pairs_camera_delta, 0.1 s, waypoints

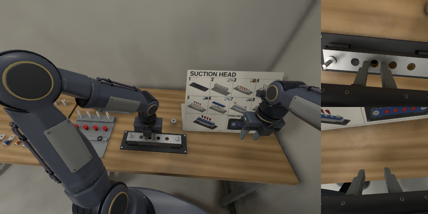R 337 113 560, 0 67 75, 100 5 -4, 40. L -49 136 666, 0 67 74, 100 5 -5, 24. Base. Camera 632, 0 -67 -74

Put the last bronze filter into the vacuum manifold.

R: position x=+0 y=+0 z=+0 rotation rx=-0.1 ry=+0.4 rz=+0.4 | L: position x=-32 y=-29 z=-35 rotation rx=-0.3 ry=+0.1 rz=-0.2 | base forward=+1 left=-1 turn_left=+0.0
